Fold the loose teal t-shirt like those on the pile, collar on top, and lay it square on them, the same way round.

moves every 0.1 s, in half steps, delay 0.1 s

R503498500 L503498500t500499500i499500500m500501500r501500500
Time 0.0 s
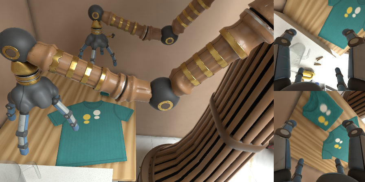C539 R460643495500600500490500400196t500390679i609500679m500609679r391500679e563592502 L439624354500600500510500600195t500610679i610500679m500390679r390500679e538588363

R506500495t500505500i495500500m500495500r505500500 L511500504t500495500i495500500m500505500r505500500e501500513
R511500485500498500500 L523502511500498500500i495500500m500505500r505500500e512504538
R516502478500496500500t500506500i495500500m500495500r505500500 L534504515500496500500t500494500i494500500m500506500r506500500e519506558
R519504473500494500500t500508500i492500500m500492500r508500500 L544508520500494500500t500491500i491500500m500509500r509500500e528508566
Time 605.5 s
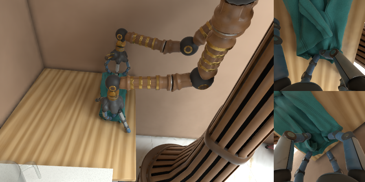C539 R488679525490600500497500600086t500447679i553500679m500553679r447500679e594603493 L491700436499599512569492572006t500512679i646500657m499486679r356500659e593608423

R503494497499500511500 L503506500m496489505
R502494499501500513500 Lt500500499
R503496497501500513500 L502504499m497490505
R502496499499502508500 L502502499m497491505
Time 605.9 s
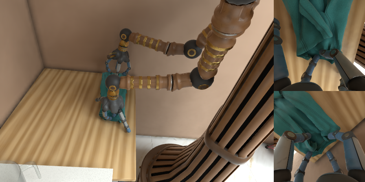C539 R488678525481598500497500600086t500447679i553500679m500553679r447500679e600606492 L491700436499599512569492572006t500512678i646500657m498486680r356500659e593608423

R497498500500500506500 L502498499m500497501r498500498
R492498499 L502492499t500496498i497500503m501508496r500500499
R489500499 L500484497t500492496i494500505m502515491r504500503
R483498499 L499476496t500491495i492500506m502516490r507500506
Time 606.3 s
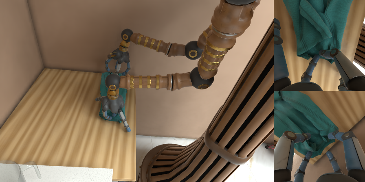C539 R486678525479598499497500600086t500447679i553500679m500553679r447500679e600606492 L491698436499599512568492572000t500508676i643500660m499491677r360500663e594607423

R480500499 L500474497i492500506m501511493r507500505
R477500499 L500474497t500495497i492500506r505500504
R477500499 L500472497i494500505m501509495e495502497
R480498499 L497472497497498497500t500498499i500500501m501505497r498500498e490504495
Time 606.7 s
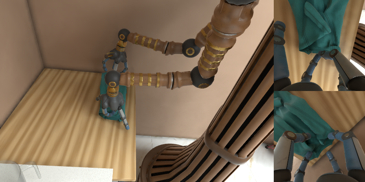C539 R481679525479598499497500600086t500447679i553500679m500553679r447500679e595603493 L490693436499599512568492572000t500507676i634500667m499492676r368500669e594607424

R485500498 L493470495495494497500t500505502i508500494m501496501r492500493e483506496
R489498496 L488468492493494495500t500509503i512500491m501491503r491500493e476506497
R496496495 L481466490493494495500r488500490e468508494
R500490494 L477464489493494495500t500507501m500492502
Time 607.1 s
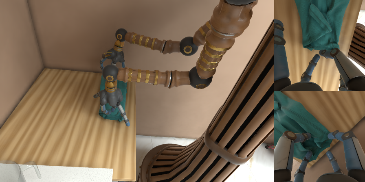C539 R478678525479598499497500600086t500447679i553500679m500553679r447500679e592602493 L487686434502600508565493576010t500515679i644500659m500486678r359500662e590608423

R503482492 L472462490493494495500t500503500
R505474490 L470464490493494495500t500505500m500494500
R504468489 L471466488493494495500t500503500m500497500
R504468489 L472468490495494497500t500506500m500494500
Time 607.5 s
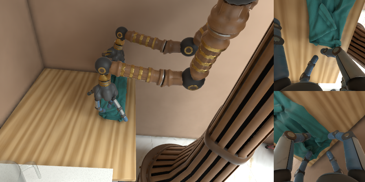C539 R478673523479598499497500600086t500447679i553500679m500553679r447500679e593602492 L481678432506600502561495579021t500521679i645500658m500480678r354500657e581610421

R505470488 L474472491495494497500t500503500m500497500
R508476485 L476476491t500505500m500495500
R510478481500498500500 L478478493e469502495
R517482477498496501500 L479478494t500504500m500495500e473502497
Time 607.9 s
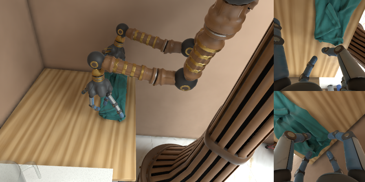C539 R479668520479598499496500600086t500447679i553500679m500553679r447500679e595604491 L475673430507600500559496581031t500526679i645500658m500475678r354500657e574611421

R523484475500496503500 L481480493t500503500e473498502
R527486473500496503500 L482482495t500504500m500495500e474496507
R532486472 L483484496e475496508
R532488472500498500500 L483486496t500503500m500496500
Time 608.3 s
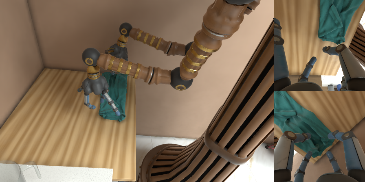C539 R485665514477597499493500600086t500447679i553500679m500553679r447500679e602607488 L470669429507600500559496581040t500530679i645500658m500470678r354500657e569610421

R532488472500496500500 L483486496t500503500m500496500
R532490472498496501500 L485488498t500503500
R532492472 L485488498t500503500m500497500
R530492474500498500500 L487490498
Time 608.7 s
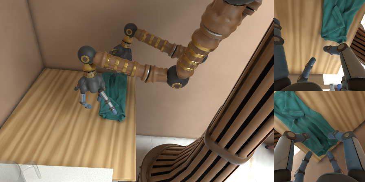C539 R491663508476597498491500600086t500447679i553500679m500553679r447500679e609610485 L466666428507600500559496581048t500534679i645500658m500466678r354500657e564609423

R526494478500498500500 L490492498
R515498487 L496494498498498501500
hold
hold
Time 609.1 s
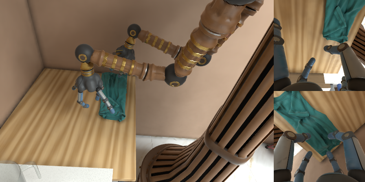C539 R494662504476597498490500600086t500447679i553500679m500553679r447500679e612612484 L464665428507600499558496581050t500535679i645500658m500465678r354500657e563609425

R501498502 L503500500
hold
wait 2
R504498502
hold
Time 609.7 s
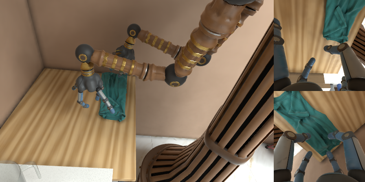C539 R494662505476597498490500600086t500447679i553500679m500553679r447500679e612611484 L464666428507600499558497581050t500535679i645500658m500465678r354500657e563609424

R503498500
hold
hold
L503498500e494504487
Le492512464
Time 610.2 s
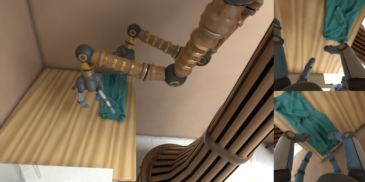C539 R494662505476597498490500600086t500447679i553500679m500553679r447500679e612611484 L464666428507600499558497581050t500535679i645500658m500465678r354500657e563609423

Le490516453
Le489516454
Le489512457
Le488510460
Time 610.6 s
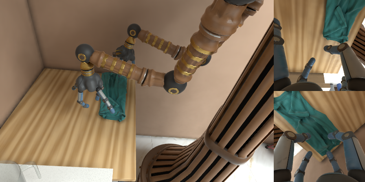C539 R494662505476597498490500600086t500447679i553500679m500553679r447500679e612612484 L464666428507600499558497581050t500535679i645500658m500465678r354500657e561613412

Le488508465
Le489506470
Le489504472
Le490504477
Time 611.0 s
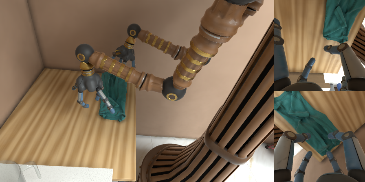C539 R494662505476597498490500600086t500447679i553500679m500553679r447500679e612611484 L464666428507600499558497581050t500535679i645500658m500465678r354500657e559614404

Le491502481
hold
Le495500494
hold
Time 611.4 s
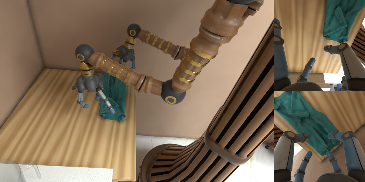C539 R494662505476597498490500600086t500447679i553500679m500553679r447500679e612611484 L464666428507600499558497581050t500535679i645500658m500465678r354500657e558615400

hold
hold
Rt500498500i504500501m500502500r496500501
Rt500485503i525500504m500515503r476500504
Rt500465504i557500499m500535504r443500499
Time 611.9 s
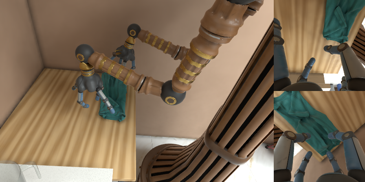C539 R494662505476597498490500600094t500443680i560500681m500556680r441500681e612611484 L464666428507600499558497581050t500535679i645500658m500465678r354500657e558615400

Rt500453501i574500487m500543501r426500486
Rt500463497i559500481m500542496r441500481
Rt500479496r461500479
Rt500488497i516500489
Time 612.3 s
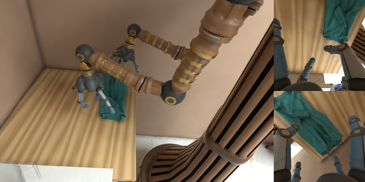C539 R494662505476597498490500600191t500395680i634500667m500606680r365500666e612611484 L464666428507600499558497581050t500535679i645500658m500465678r354500657e558615400

Ri511500491r489500492
Rt500497499i509500493
Rt500501500
R506498498t500507500m500495500 Lt500501500
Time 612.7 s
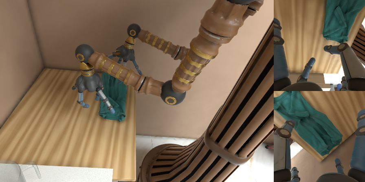C539 R494662505476597498490500600196t500389679i646500657m500609679r355500659e612611484 L464666428507600499558497581050t500535679i645500658m500465678r354500657e558615400

R511500488500498503500
R517502480t500509500m500492500 L501496502500502500500
R520506474500498503500t500508500m500498500 L501494502
R520506472500498503500t500502501i499500501m500495501r499500499 L500494500500502500500
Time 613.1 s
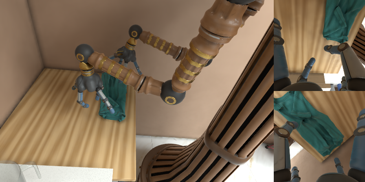C539 R497663501474597497489500599182t500400679i646500657m500602679r356500659e616613483 L464665428507600499559496581051t500535679i645500658m500465678r354500657e558615401

R522506467500498503500t500496500i499500500m500499500r498500498 L498496501
R523508466498498504500t500501500m500494500 L498496501501502502500
R522510465498498504500t500509499m500490499 L498494501
R524512460500498503500t500512499i503500497m500489499 L500494500500502500500
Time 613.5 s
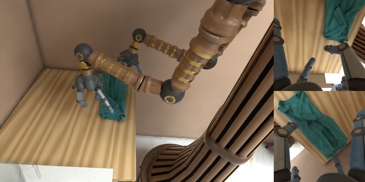C539 R501665493472596497488500599173t500402679i641500662m500595679r357500660e623615481 L463665428507600500560496580051t500535679i645500658m500465678r354500657e557615401

R523512456500498503500t500509500m500489500 L500494503
R521516455498496504500t500506500m500488500 L500496503500502500500t500499500m500501500r500500501
R520514453500496506500t500505500m500487500 L497494503500504500500t500496498i497500502m500506498r504500503
R519516452500498506500t500506500m500488500 L497494503t500499500i500500499m500501500r500500501
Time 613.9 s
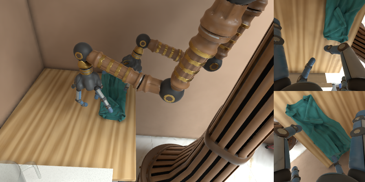C539 R505668483469595496486500599148t500413679i641500662m500580679r357500660e630616479 L462664429507600500562496579048t500534678i645500659m500467678r355500658e556614403

R516518449500498506500t500507500m500488500 L497494503500502503500i501500499m500499501
R515520447498498504500t500508500m500488500 L498494501500502503500t500502501
R512520444498498504500t500509500m500488500 L498492501500502500500m500498501
R511522440t500509500m500488500 L498494501500502500500
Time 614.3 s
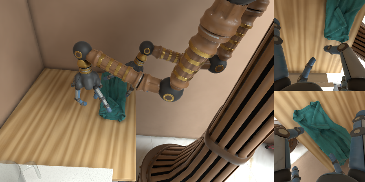C539 R507672472466594495485500599124t500423679i641500662m500566679r357500660e635617477 L461663429507600500563496578049t500535679i646500657m500466679r354500657e556614404

R508526437t500508500m500488500 L498494501500504500500
R506528434t500510500m500488500 L498494501t500499500
R506530431t500512500m500488500 L497494503500502500500
R506530434t500512500m500488500 L497494503500502500500
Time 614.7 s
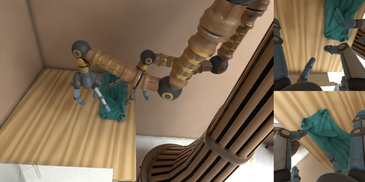C539 R508679457466594495485500599097t500435679i641500662m500552679r357500660e635617475 L460662429507600499565496576049t500534679i646500657m500466679r354500657e555613406

R505528439t500512500m500488500 L497494503
R503526449t500512500m500488500 L498494501500502503500
R503524460t500512500m500495500 L498494501500504503500
R502520472t500512500m500495500 L498494501
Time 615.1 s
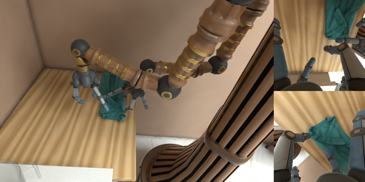C539 R508685446466594495485500599069t500451679i641500662m500539679r357500660e634617474 L459661430506600499566497575049t500534679i646500657m500466679r354500657e554613406

R501518477t500512500m500497500 L498494501500502500500
R498516480t500502499m500495499r498500498 L498494501m500501500
R500514484t500505497i502500498m500489496r501500500 L500494503500502500500
R498510489t500504500i505500496m500499500r497500497 L501496502
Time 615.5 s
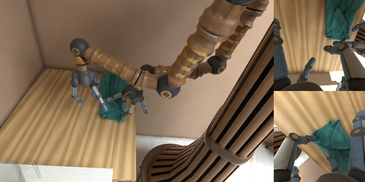C539 R508689441466594495484500599054t500459678i641500662m500533678r358500661e632616474 L458660430506600499567496574048t500534679i646500657m500466679r354500657e553613408

R498510491t500505500i504500496m500496499r497500497 L501496502500502500500
R499508493t500507498i501500499m500492497r499500499 L500494503
R500508497t500501501i504500496m500504501r495500495 L500494503500502500500
R500506500i505500496r495500496
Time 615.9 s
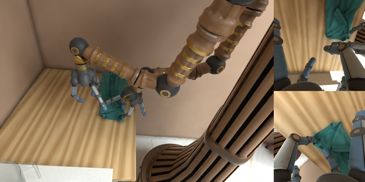C539 R507692440466594495484500599041t500467677i640500663m500527676r361500663e630616473 L457660430506600499568496573048t500534679i646500657m500466679r354500657e552612409

Ri508500493r492500492
R502498499i505500496r495500496 L503498500
Ri502500498r495500496
hold
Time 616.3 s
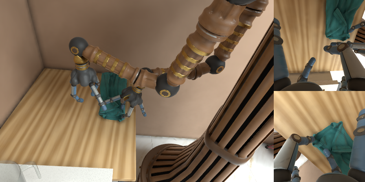C539 R506692440466594495484500599052t500464679i646500658m500535679r356500659e630616473 L457660430506600499568496573048t500534679i646500657m500466679r354500657e552612409

R503502500r498500498
R503508500
R503514500
R503520497
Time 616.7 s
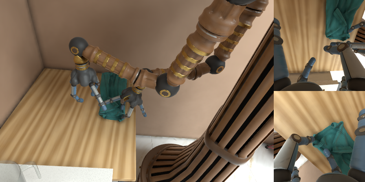C539 R506694440466594495484500599052t500464679i646500657m500535679r356500659e630616473 L457660430506600499568496573048t500534679i646500657m500466679r354500657e552612409

R503522497
R503520497
R504514499
R503506500r497500497
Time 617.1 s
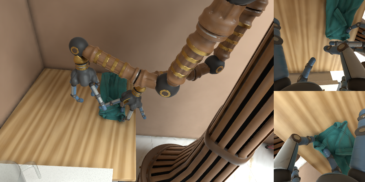C539 R507698439466594495484500599052t500464679i646500657m500535679r356500660e629616473 L457660430506600499568496573048t500534679i646500657m500466679r354500657e552612409

hold
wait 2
R502500499
R500502500
R500504500
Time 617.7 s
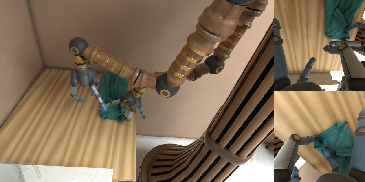C539 R506699439466594495484500599052t500464679i646500657m500535679r356500660e629616473 L457660430506600499568496573048t500534679i646500657m500466679r354500657e552612409

R500506500
hold
R500502500
R502504499
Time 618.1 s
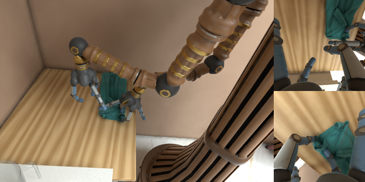C539 R506700439466594495484500599051t500464679i646500657m500535678r356500660e628616473 L457660430506600499568496573048t500534679i646500657m500466679r354500657e552612409

Rt500502500m500500501r498500498
R503502500t500503499m500498500
Rt500508497i495500504m499491497r501500500
R503504500t500512494i493500506m499484493r504500503
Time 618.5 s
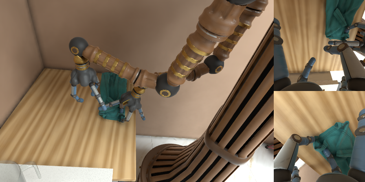C539 R506700439466594495484499599048t500467679i646500658m501534678r357500661e628616473 L457660430506600499568496573048t500534679i646500657m500466679r354500657e552612409

Rt500512495i492500506m499484493r507500505
R503502500t500506497i492500506m500491496r506500504
R501500502t500500501i492500506m500499501r504500503
R500500500t500497503i492500505m500505504r501500500
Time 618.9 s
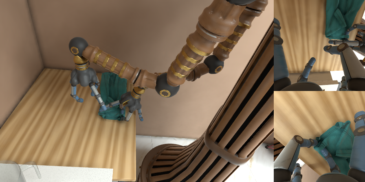C539 R506701439466594495484500599021t500478673i636500665m500519672r371500671e628616473 L457660430506600499568496573048t500534679i646500657m500466679r354500657e552612409

R500502500t500496503i492500505m500506504
Rt500497502i492500505m500506503r496500497
R503504500t500498502m500506503r492500495
Rt500497502i501500500r489500493
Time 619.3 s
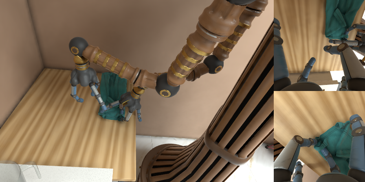C539 R505701439466594495484500599027t500475676i627500671m501522674r374500673e627616473 L457660430506600499568496573048t500534679i646500657m500466679r354500657e552612409

Ri505500497m499506503r493500495
Rt500496502i507500495m499506503r495500496
Ri518500487m499507504r487500489
Rt500497502m499505503r488500490
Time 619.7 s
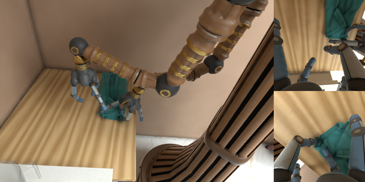C539 R505701439466594495484500599028t500476676i631500668m501523675r365500667e627616473 L457660430506600499568496573048t500534679i646500657m500466679r354500657e552612409

Rt500502500i506500495m499498500r496500496
R503504500t500507497i496500503m499490496r507500506
Rt500509496i492500506m499488495r508500506
Rt500508496i494500504r508500506
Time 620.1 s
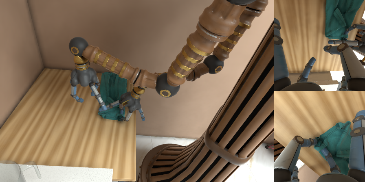C539 R505701439466594495484500599020t500480675i637500665m501519673r360500663e627616473 L457660430506600499568496573048t500534679i646500657m500466679r354500657e552612409

Rt500504499i496500503m499496499r508500506
R503500500t500498502i499500501m500503503r508500505
R503502500t500496503m500506504r508500505
Rr507500504
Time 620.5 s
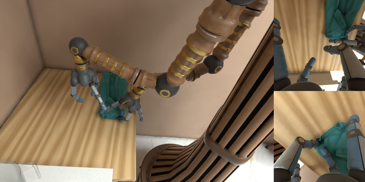C539 R505702439466594495484500599011t500484674i629500671m501514672r371500670e627616473 L457660430506600499568496573048t500534679i646500657m500466679r354500657e552612409

Rt500497502m499504503r507500504
Rt500497502i501500499m499504503
R503506500i502500498r503500501
Rt500501500i503500498m499499500
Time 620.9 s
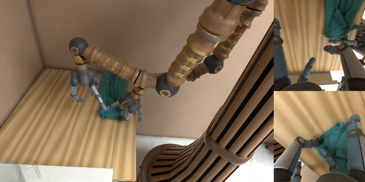C539 R505702439466594495484500599013t500483675i630500671m501515673r378500674e627615473 L457660430506600499568496573048t500534679i646500657m500466679r354500657e552612409

R503504500t500505498i498500501m499493496r501500500
Ri495500503m499492496r503500501
Rt500505498i496500502r504500502
R501504502i496500502r504500502
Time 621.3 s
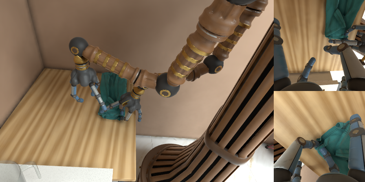C539 R505702439466594495484500599006t500486673i627500672m501511671r380500675e627616473 L457660430506600499568496573048t500534679i646500657m500466679r354500657e552612409

Ri495500503
Rt500503499i494500503r502500501
hold
Ri497500501
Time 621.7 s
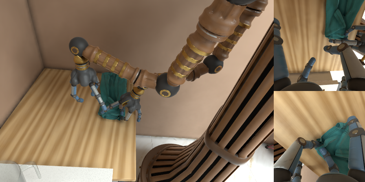C539 R505702439466594494484500599005t500487674i621500675m500511671r384500677e627615473 L457660430506600499568496573048t500534679i646500657m500466679r354500657e552612409

Ri496500501
Rt500503499i496500502m500495499
Ri496500502
Rt500504499i498500501m500495498
Rm499494497
Rt500505498
R504504502
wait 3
